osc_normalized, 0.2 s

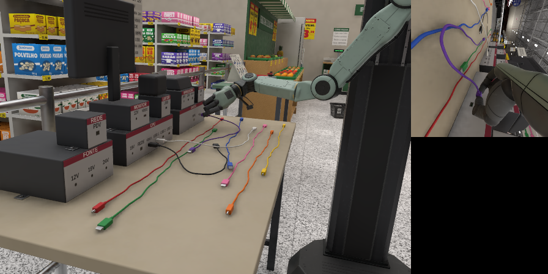R 39 -715 57, 7 -81 -59, 100 3 7, 2, tips 22 40 129, 24 69 131, 8 54 75, -14 52 67. Base. Camera 1423 -267 341, -92 -29 -25, -31 95 4

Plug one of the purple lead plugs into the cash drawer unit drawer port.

[0.000, 0.000, 0.000, -0.002, -0.002, 0.008, 0.99, -0.008, -0.021, 0.013, -0.006, 0.016, 0.010, 0.000, 0.000, 0.000, 0.000, 0.000, 0.000, 0.000, 0.000, 0.000]
